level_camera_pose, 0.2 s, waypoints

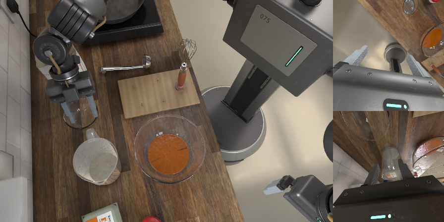R -211 638 269, 16 87 -47, 95 -1 31, 52. L 274 509 12, 0 100 0, -70 0 72, 110. Base. Camera 800, 4 91 41, 100 -4 0
R447660317516587453595499531052 L569627253500600500430500572110 B500500500

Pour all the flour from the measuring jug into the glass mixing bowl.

R448662316517587453594500533052 B501500500
